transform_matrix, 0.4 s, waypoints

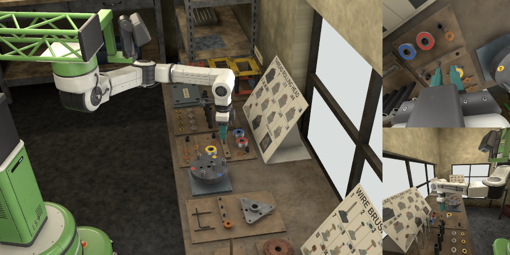R 764 283 889, 0 0 -100, 0 -100 0, 22. Base. Camera 944 -1155 1962, -17 80 -58, 98 18 -5
matrix: 1.000 0.002 -0.004 0.764 0.002 -1.000 -0.003 0.283 -0.004 0.003 -1.000 0.889; gripper: 0.022
base: 0.000 0.000 0.000

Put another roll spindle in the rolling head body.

matrix: 1.000 0.000 0.000 0.765 0.000 -1.000 -0.001 0.305 0.000 0.001 -1.000 0.877
